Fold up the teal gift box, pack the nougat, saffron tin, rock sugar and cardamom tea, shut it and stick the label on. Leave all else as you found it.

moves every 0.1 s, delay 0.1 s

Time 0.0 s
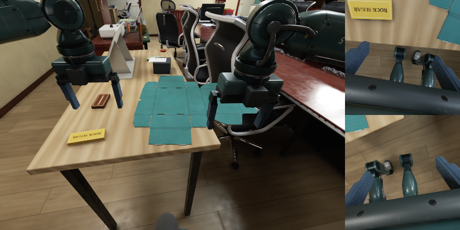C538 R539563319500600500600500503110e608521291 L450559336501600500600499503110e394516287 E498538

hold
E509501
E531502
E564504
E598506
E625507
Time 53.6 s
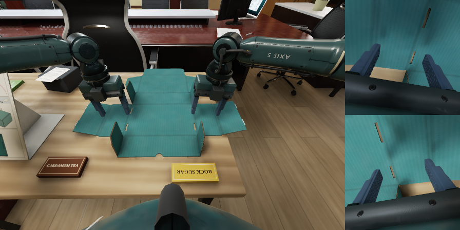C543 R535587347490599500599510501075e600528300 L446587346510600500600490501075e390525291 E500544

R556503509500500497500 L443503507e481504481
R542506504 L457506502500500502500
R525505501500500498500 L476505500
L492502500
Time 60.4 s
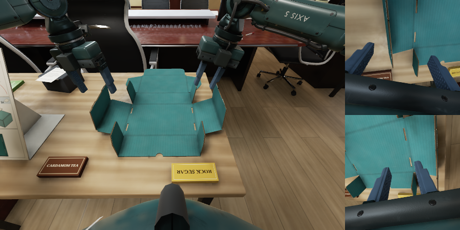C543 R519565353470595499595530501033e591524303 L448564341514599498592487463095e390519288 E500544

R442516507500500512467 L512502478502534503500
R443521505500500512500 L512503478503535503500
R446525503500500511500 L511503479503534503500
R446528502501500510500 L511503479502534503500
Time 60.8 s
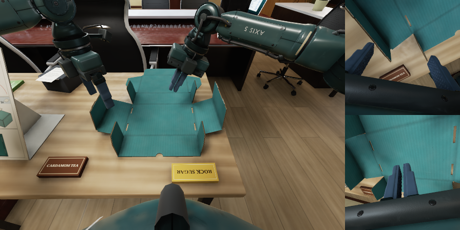C543 R495573355455589499589545501000e579531309 L452565332507600497563493423095e390520288 E500544

R447530501501500510500 L511504481502535503500e502499502
R451532501501500510500 L511506482502535503500e502499502
R466534501500501508500 L509509484502533502500e502501502
R480536500 L508515486502531502500
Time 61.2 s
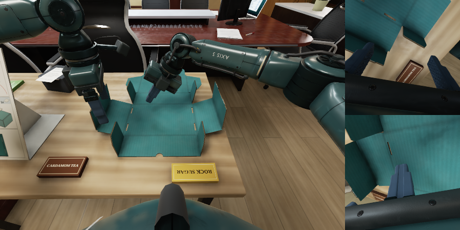C543 R476586356444583499583556501000e568541312 L457567324501600499518498402095e391520289 E500544

R492529501 L507535488502520501500
R497520500 L507553489
R500516501 L504554492
R501516500 L502544496e501516504
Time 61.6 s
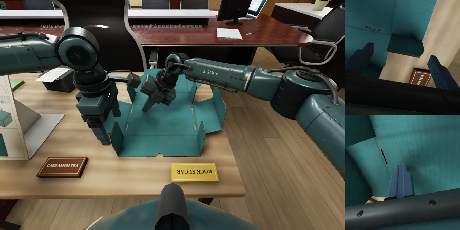C543 R473596356443582499582557500000e566546312 L459585320500600500500500400095e390528291 E500544

R501510500 L500523500
hold
L499501501
hold
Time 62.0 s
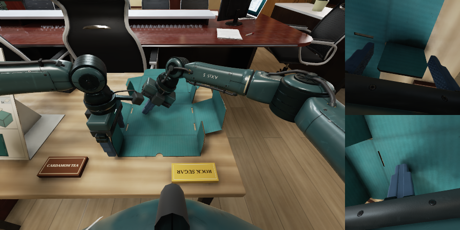C543 R473596356442582500581558500000e566547312 L459592320500600500501500400095e390530292 E500544

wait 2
L500500501
L500500502
hold
L500501501
hold
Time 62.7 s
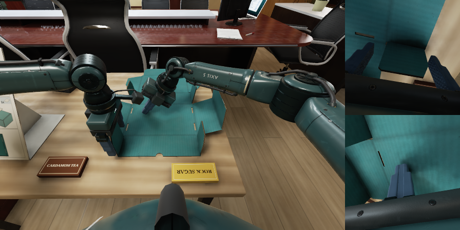C543 R473596356442581500581558500000e566547312 L459591320500600500501500400095e390530292 E500544

hold
R500509500 L500499503
R500510500 L500497506
L500494507
L500493506
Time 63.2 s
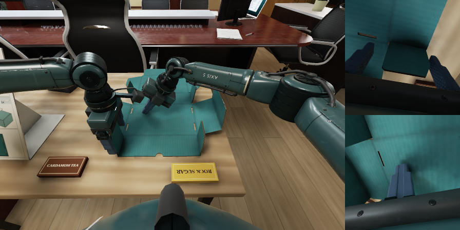C543 R473596356442581500581558500000e566547312 L459590322500600500501500400095e391529292 E500544

L500491506
L500489508
L499487512
L499486515
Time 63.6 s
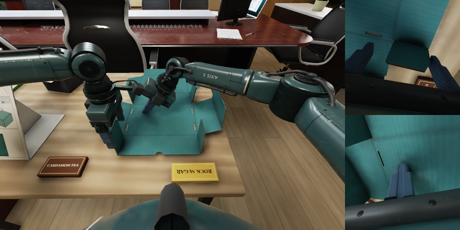C543 R473596356442581500581558500000e566547312 L459585325500600500501500400096e392527293 E500544

L499487520
L500487523
R500510498499499499500 L500489527
L499492529
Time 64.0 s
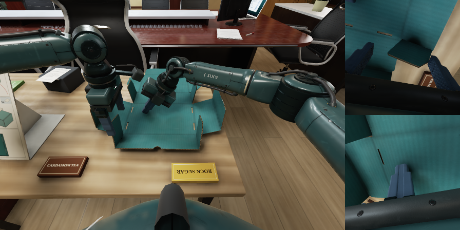C543 R473596357442581501581558501000e566547312 L459579332500600499501499400096e394526295 E500544

L498496531e512494508
R500510498 L498500531e513496509
L499504530502500501500
L499508527
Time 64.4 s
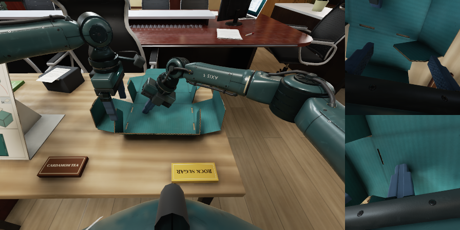C543 R473596357442581501581558501000e566548312 L459577343500600498501498400096e400524299 E500544

L499511524
L498512520
L498511513
R500507498 L499509508
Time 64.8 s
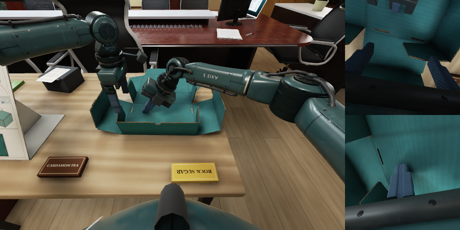C543 R473596357442581500581558501000e566548312 L459578351500600499501499400095e403525301 E500544

R503493498 L499507504
R506475498
R510458495503501498500e515470500
R513452487506503496500
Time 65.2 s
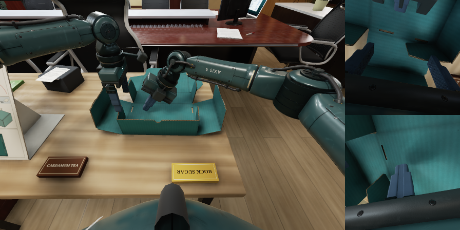C543 R476587355443582501582557501000e569541312 L459579351500600499501499400095e404525301 E500544

R510461472512506492500
R506470459517509488500
R502477452520510486500
R501483455519510486500
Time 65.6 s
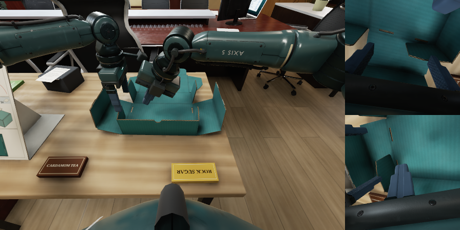C543 R479573340458587526590543503000e575520309 L459579351500600499501499400095e404525301 E500544

R495499465513507491500
R490513478506504496500
R491514489502502498500
hold
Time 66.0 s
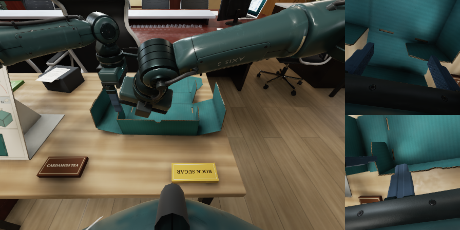C543 R476575329469586541594534501000e567512308 L459579351500600499501499400095e404525301 E500544

R499501500
hold
hold
hold
R498501502500502500500 L500506504
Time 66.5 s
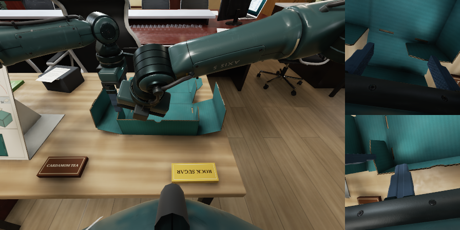C543 R476575329469586541594534501000e567513308 L459579351500600499501499400095e404525301 E500544

R496502503500503500500 L500506507
R497504502500503500500 L500505506
R499506501
R500510500
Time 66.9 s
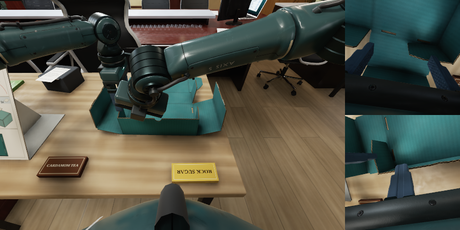C543 R475577330470586542594534497000e565513308 L459579353500600499500499400095e405526302 E500544

R500513500 L499500503
R500511500 L499487511
L500474522
L500478537501501500500
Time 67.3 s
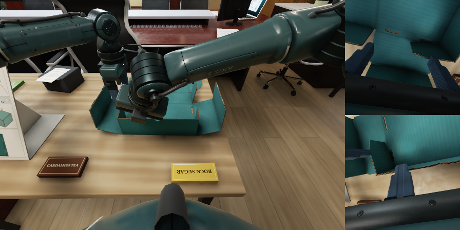C543 R475578330470585543594535498000e565514309 L459574358500600500501500400095e408524303 E500544

L500492548500502500500e539497517
L500511549500502500500
L500530543500502500500
L500545529
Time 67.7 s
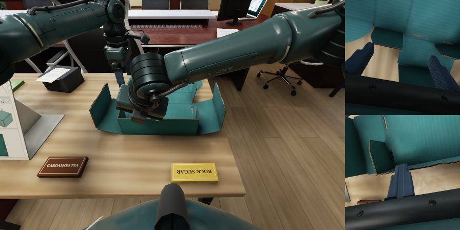C543 R475578330469585543594535498000e565514309 L459577376500600499498499400095e425527310 E500544

L500548514501501501500
L499537503
L499517498
L499499496
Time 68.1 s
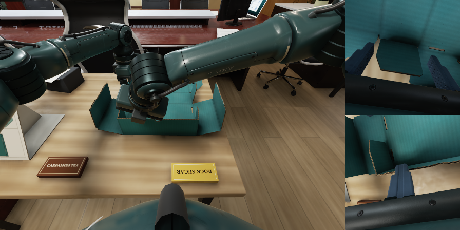C543 R475578330470585543594535498000e565514309 L459591379500600500497500400095e427535312 E500544

L500490494
L500486492e489487495
L499484489e487486495
L499484484
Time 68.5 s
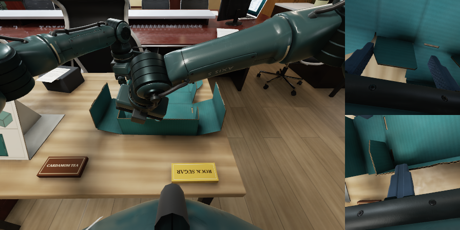C543 R475578330469585543594535498000e565514308 L459585376499600501497501400096e422530310 E500544

L499485480
L500488475
L500491472
L499495470
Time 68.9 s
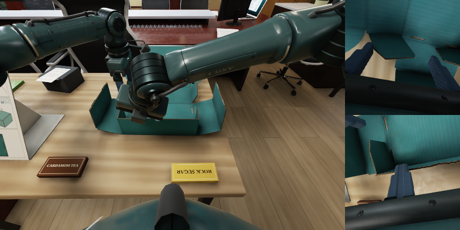C543 R475578330469585543594535498000e565514309 L459578367500600503497503400096e414526307 E500544

L499500470
L499505471
L499508472
L499511476496500500500e488500493
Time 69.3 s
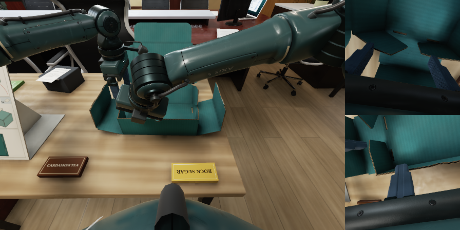C543 R475578330469585543594535498000e565514309 L459576356500600503497503400096e405525303 E500544

L499513480
L499514487
L499515494
R500506501 L499514498496500500479
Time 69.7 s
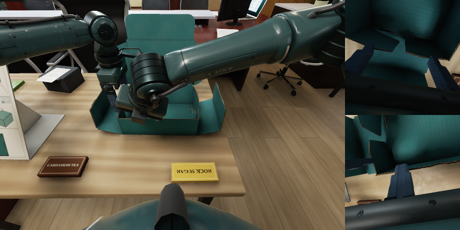C543 R475578330470585543594535498000e565514309 L459578351500600503497503400094e402525301 E500544

R500499502
R504486504498499499540
R511471506496499499540 L499510501
R525468512493499497540
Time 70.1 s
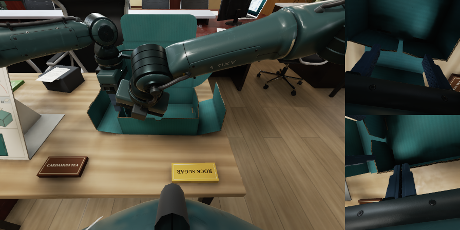C543 R477572331470587540594534497011e568511307 L459579350500600501497501400074e402525301 E500544

R542480520488497494540
R554490525485496492540
R557495526484496492540
R557496525484496492540 L499509501499500500500
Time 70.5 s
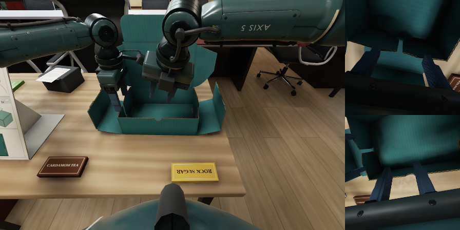C543 R497565340478595521597524497047e581513305 L459579350500600501497501400074e402526301 E500544

R558495524483496492540
R560495520486497495536e520505494
R560497514491498498500e529504488
R559504508496499502500
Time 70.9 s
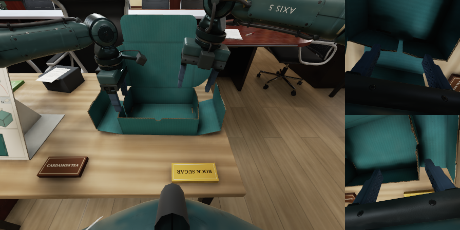C543 R522563347483599502599517497083e592516302 L459579350500600501497501400074e402526300 E500544

R555515504499500506500
R540528501500500508500
R519538500500500508500
R505535500500500506500
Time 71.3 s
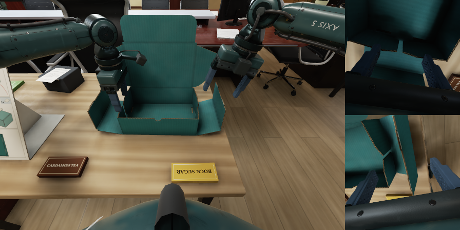C543 R539573348473596501596527498092e607526294 L459579350500600501497501400074e402526301 E500544

R500519501
R499505501
hold
hold
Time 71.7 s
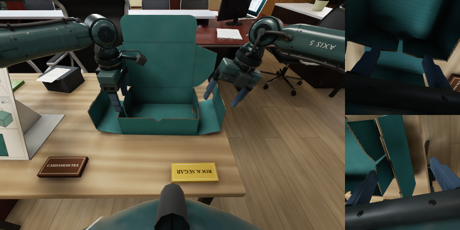C543 R540577348471596501596529498092e608528294 L459579350500600501497501400074e402526301 E500544

hold
hold
R500501502
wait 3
R496516503500500503500
